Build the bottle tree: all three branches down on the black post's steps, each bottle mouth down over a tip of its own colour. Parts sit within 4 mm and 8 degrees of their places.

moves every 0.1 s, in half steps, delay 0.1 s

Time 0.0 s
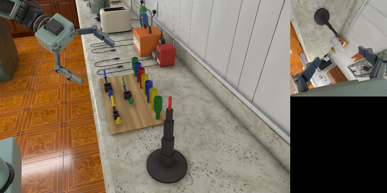C536 R466574395581545462556459572138e389507343

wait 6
Re508500498
hold
hold
hold
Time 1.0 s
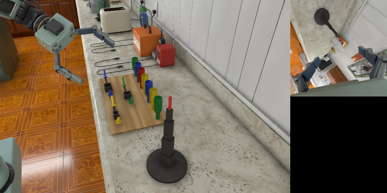C536 R466574395581545462556459572138e390507343

hold
hold
B502500506
B506500520
B512501537
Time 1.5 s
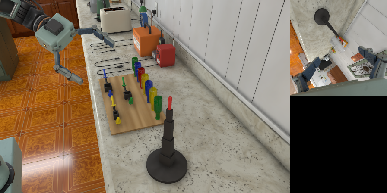C536 R465574396582545463555459572138e391507343

B517501552
B520501560
B520501560
B517501554
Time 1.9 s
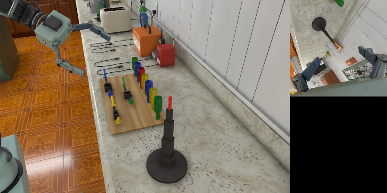C536 R462574409586545474545459579138e395507347

B513501540
B507500521
hold
hold
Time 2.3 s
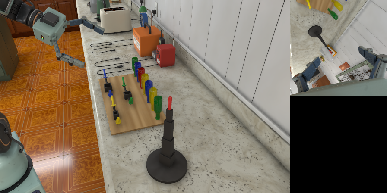C536 R457574422588545485535459584138e399507352

hold
hold
hold
R500502500
R499512498499502505500
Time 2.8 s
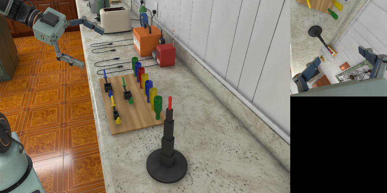C536 R458574421588545485535459584138e399507351

R496528498497504514500
R493544497496506521500
R486560497496508528500
R478574499496510537500
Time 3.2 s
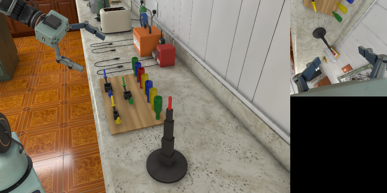C536 R457579421583552482541464584138e399507353

R472586503499510545500
R464592510504512549500
R457594521508514553500
R450590534515514556500e516506535
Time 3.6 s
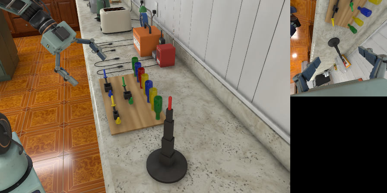C536 R451597421562575475557480580138e398508360

R449584551520516558500e525508534
R451574566529520557500e529510536
R460560585534522554500e529510534
R475542594540522548500e533510532
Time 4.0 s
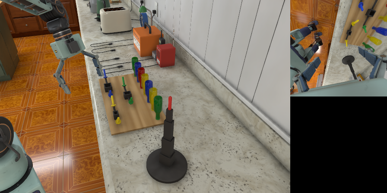C536 R440615432524595482572495570138e402510368

R492528600543524542500e537510527
R510514603544528534500e539512523
R527504600542528528500
R543496591541528522500
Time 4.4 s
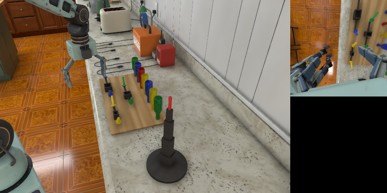C536 R438622453493599510584501554138e410513375

R553490578538528517500
R554486563530524512500
R549486548526520508500
R541490534519518505500
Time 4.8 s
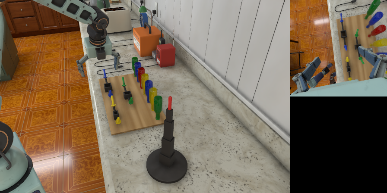C536 R449621471485591537593501536138e418515379

R530492519514512503500
R513496511
hold
R500500500
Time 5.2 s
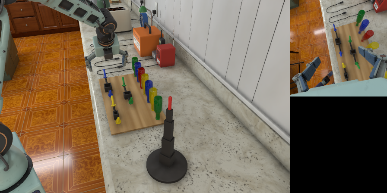C536 R456619476486587548596500528138e421516379

hold
R500500500
R497508507500500500460
R492522518500500500460
R488544530500500500460
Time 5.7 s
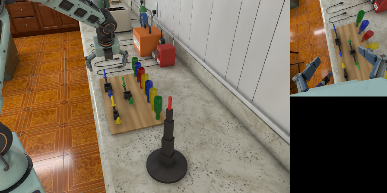C536 R456619476486587548596500528138e421517379

R487566540500502500460
R487576545500502500460
R486574543502500499460
R488560535502500499465
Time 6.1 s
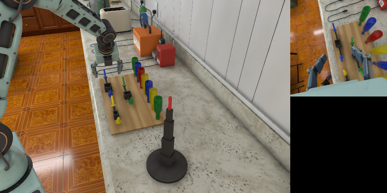C536 R453632484486587548596500527090e426522388

R493544523
R495528515
R498512508
hold
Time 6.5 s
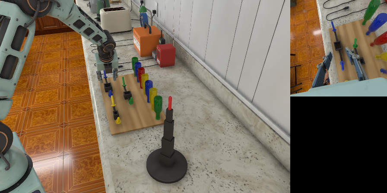C536 R451643490486587548596500527055e429528395

hold
R502500499
hold
hold
R497514507
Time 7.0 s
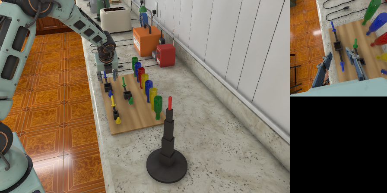C536 R451643490487587548596500527055e429528395

R496530516
R492548526
R489558532
R489556532
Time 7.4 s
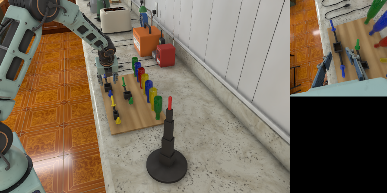C536 R450652495487587548596500527055e432534401

R490550527
R493538520500500500500
R497526514
R498514508
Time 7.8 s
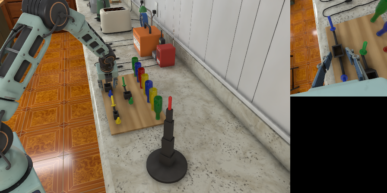C536 R448661500486587548596500527055e434539406

hold
hold
hold
R502500499500500500474
hold
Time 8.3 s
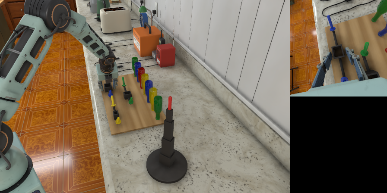C536 R448662500486587548596500527055e434541407

hold
hold
R500500500
hold
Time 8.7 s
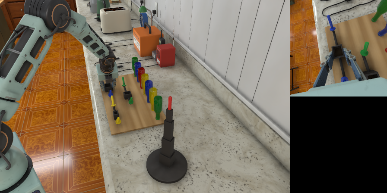C536 R448662500486587548596500527039e434541407

R500488500
R501470497
R501446483498504501500
R504428460495510503500
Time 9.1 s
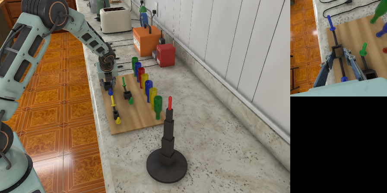C536 R448658500487587548596500527039e433539406

R507422445491518505500
R509424437487528505500
R512434437485532506500
R513438439485534506500e445458465
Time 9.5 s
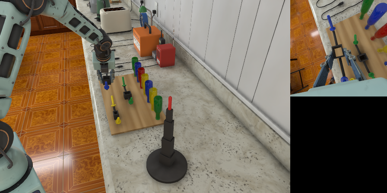C536 R450642488491590544599505511039e424527397

R515444440485536506500
R515444440484536505500
R517444439484536505500
R519444438486538504500
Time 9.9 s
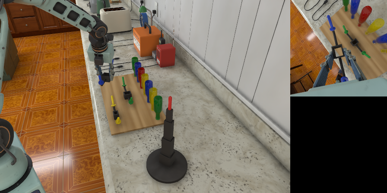C536 R453628473498594534598509481039e412517387

R520444437488538503500
R520446437489536502500
R523446440489536502500
R523446440488538500500
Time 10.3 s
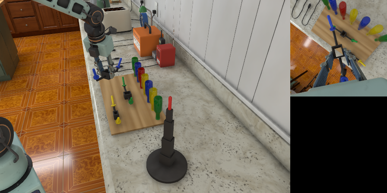C536 R457618461504596527590509457039e408513379

R524446439488538500500
R524448439490538499500
R527448440492538498500
R528448441492538498500
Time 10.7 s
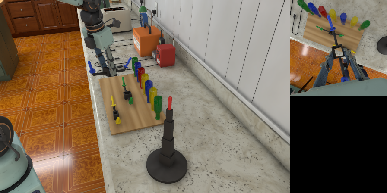C536 R462606448510598518574504433039e405510370

R530446440492538495500
R530448440492538495500
R530448438494538494500
R532452441494536494500
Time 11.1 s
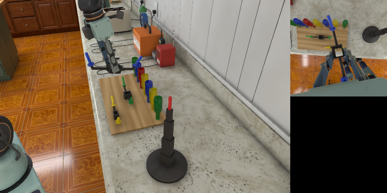C536 R468595435517598509552499415039e404508361

R534450440494538494500
R535452442496538493500
R537454441497536490500
R537454441497536490500
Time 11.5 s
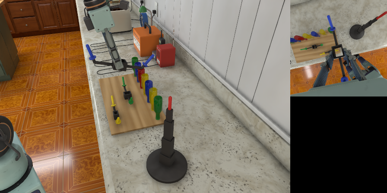C536 R475585422523597500526494404039e403508355

R538454443497536490500
R541456443497536488500
R544458441497538488500
R547458442499538487500
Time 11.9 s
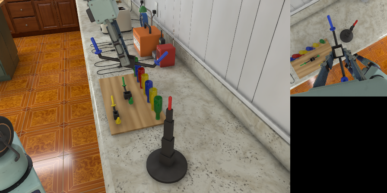C536 R484575409530595491498491400039e403507351

R548462444499536487500
R550466443499534487500
R554470442501534486500
R562476440501536483500
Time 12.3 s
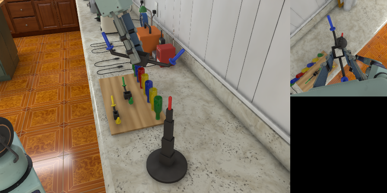C536 R494567397535592482471492405039e404507351

R570490437501532483500
R574514440501528486500
R565538449500522488500
R546562468501514490500
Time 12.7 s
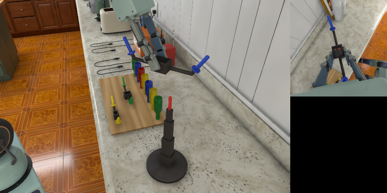C536 R511569382539588473447498415039e407508357

R524566486500506493500
R509554495501502497500
R503536501e499504514
R500516500500500500500
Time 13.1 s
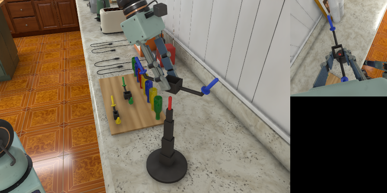C536 R515580380541587472444500417039e408508359

hold
hold
hold
hold
R498514504
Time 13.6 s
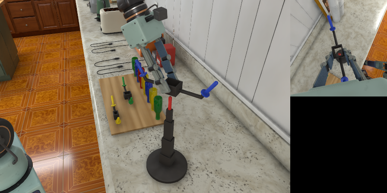C536 R515581380541587472444500417039e408509360

R495532508
R497556507
R498572504
R500584500
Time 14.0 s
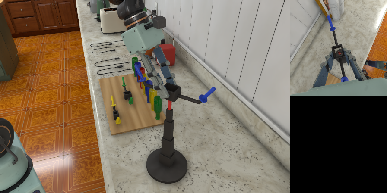C536 R514588381541587472444499417039e409509362

R500590500
R498594501
R498592501
R498584501
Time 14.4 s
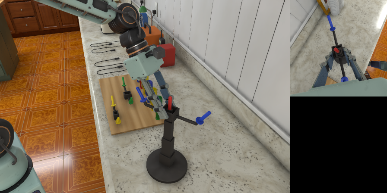C536 R514611381541587472444499417039e413512372

R498572501
R498556501
R500540500
R499522498
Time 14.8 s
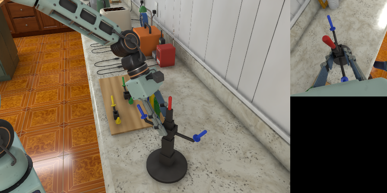C536 R514625381541587472444499417039e416515379

hold
hold
hold
hold
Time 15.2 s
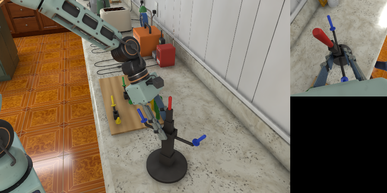C536 R514627381541587472444500417039e416515380

R500504500
R500508500503500501500
R500514500
R500520500
R500536500
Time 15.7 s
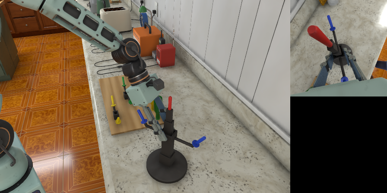C536 R514629381541587473444501417039e417516380

R500548500
R500558500
R498558501
R498548501
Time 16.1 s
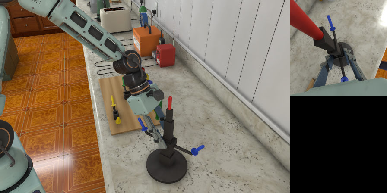C536 R514639381541587473444500417039e421520386

R500532500
R500514500
hold
hold
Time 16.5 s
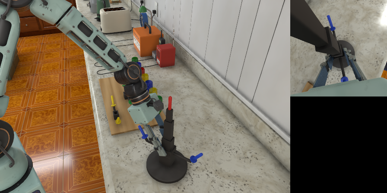C536 R514647381541587473444500417039e424523391

R500502500500502500517
hold
R500500500500500500500
hold
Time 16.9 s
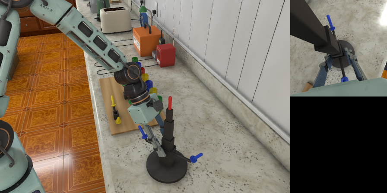C536 R514647381541587472443500418050e424524392

hold
hold
R493490504
R485470509501498502500
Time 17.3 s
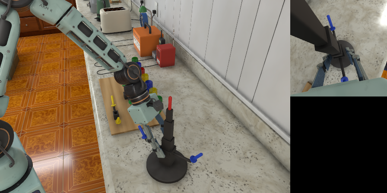C536 R514647381541587472444500417056e424524392

R471450515500490504500
R459438517497480511500
R456440519497472514500
R460450519498468515500
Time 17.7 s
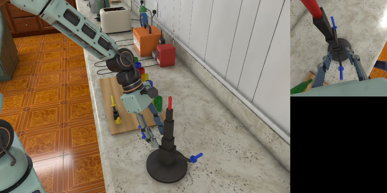C536 R507635384539589476453497412056e417517383

R463458520498466515500
R463462520498464515500
R461462521499464514500
R462464522499466514500
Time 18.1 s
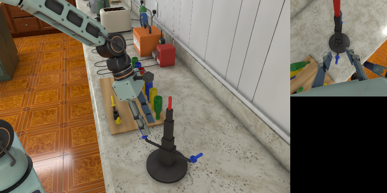C536 R499626389534593485478492403056e412511368

R463466527499464514500
R465470530501464513500
R467472534503464512500
R467472538502464511500
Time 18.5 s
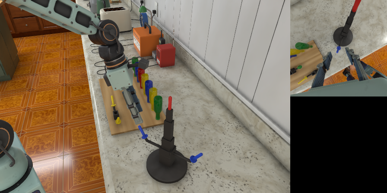C536 R491619395528596494505492400056e408508358

R467474543502462511500
R469480546503462510500
R475484548505464509500
R477486551504462507500
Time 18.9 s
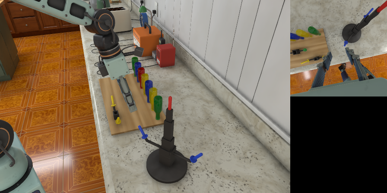C536 R483613406521598504537496407056e406508354

R481490553504462507500
R484494556506464506500
R489498556508464505500
R491502555508462505500
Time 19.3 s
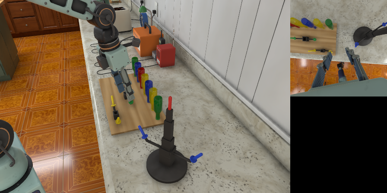C536 R480612416515598512559501419056e406508356

R492504556507462503500
R494508557508462502500
R496510556510464501500
R499512557510462501500
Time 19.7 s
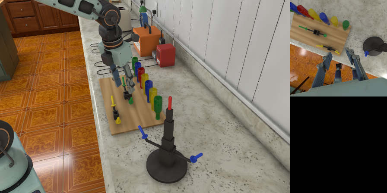C536 R479613428509597521579506439056e409509363

R499516557510462501500
R500518556511462498500
R501520553512464497500
R502522550512464497500
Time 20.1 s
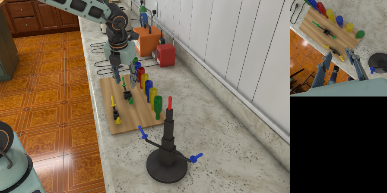C536 R479617441502596529593509464056e414512370

R503526552514464496500
R501528553514464496500
R501528548514464496500
R501532548516464495500
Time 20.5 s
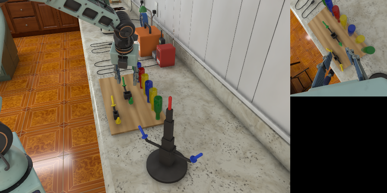C536 R479622452495593538599509491056e421515376

R502538550516466493500
R501546553516466493500e538528533
R498552555515470494500
R496560556510476494500
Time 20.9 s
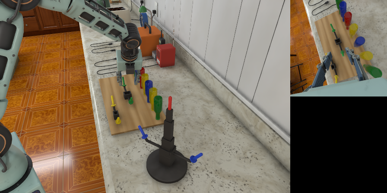C536 R480631463488588546598504518056e430521383

R495558547509484495500
R494548534
R497530518
R498512508
